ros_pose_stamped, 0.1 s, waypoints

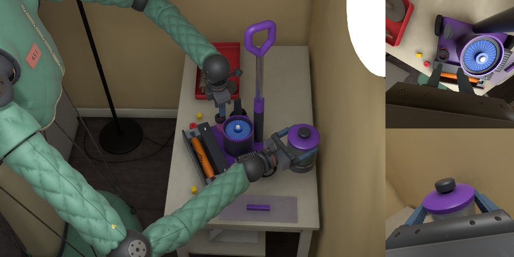R 928 -57 223, 87 50 0, 50 -86 -2, 100. L 659 126 184, 1 0 -100, 34 -94 1, 36. Base. Camera 691 -1118 1652, -7 62 -78, 100 0 -8
right_pose: {position: {x: 0.9280, y: -0.0566, z: 0.2231}, orientation: {x: -0.686, y: -0.178, z: -0.679, w: 0.190}}
right_gripper: {position: 0.0997}
left_pose: {position: {x: 0.6588, y: 0.1261, z: 0.1838}, orientation: {x: 0.985, y: 0.173, z: 0.005, w: 0.003}}
left_gripper: {position: 0.0357}
base: {forward: 0.0000, left: 0.0000, turn_left: 0.000}

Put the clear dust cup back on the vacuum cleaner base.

right_pose: {position: {x: 0.9165, y: -0.0555, z: 0.2730}, orientation: {x: -0.684, y: -0.181, z: -0.681, w: 0.191}}
right_gripper: {position: 0.0896}
left_pose: {position: {x: 0.6149, y: 0.1734, z: 0.1780}, orientation: {x: 0.985, y: 0.173, z: 0.003, w: 0.002}}
base: {forward: 0.0000, left: 0.0000, turn_left: -0.001}
